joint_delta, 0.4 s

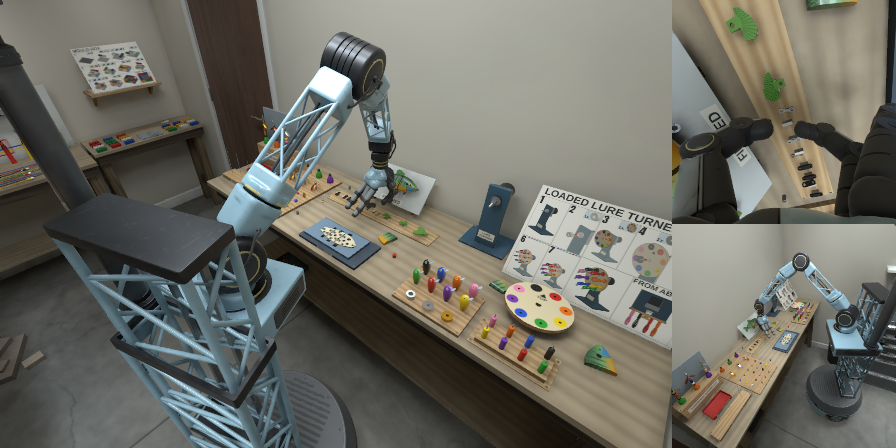R joints 30 45 26 97 -26 44 -129, 743 -145 52, 0 0 -100, -72 69 0, 25, tips 0 -25 158, 30 122 159, 0 23 160, -30 124 157. Torso joints 525. Base. Camera -332 -458 773, 73 35 -59, 40 -92 -4

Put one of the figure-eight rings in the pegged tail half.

R515511520515466488413501t500500500i500504496m500499500r500499501
